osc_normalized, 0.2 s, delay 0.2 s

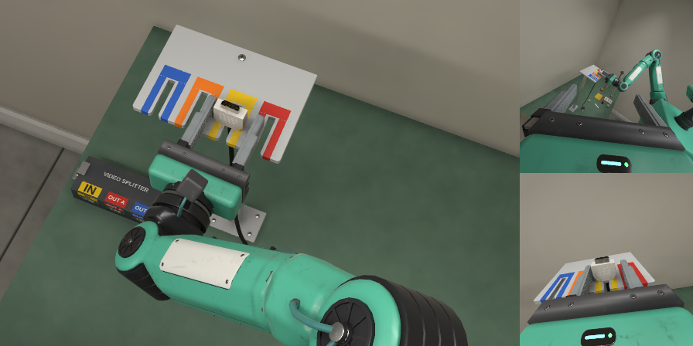R 615 -149 568, 100 -4 -1, -4 -100 0, 54. L 472 334 793, 29 -93 -22, -90 -34 27, 110. Camera 126 -340 1503, 41 13 -90, 37 -93 4

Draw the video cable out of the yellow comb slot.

[-0.001, 0.011, -0.004, 0.001, -0.004, -0.002, 0.80, -0.002, 0.010, -0.001, 0.000, 0.000, 0.000, -1.00]
